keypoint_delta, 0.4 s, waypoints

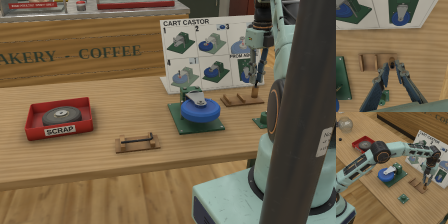R 327 421 1056, 1 100 0, 90 -1 44, 21. Base. Camera 509, -1 47 88, 100 1 0

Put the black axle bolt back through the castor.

R500500500502500511499500489 B500500500
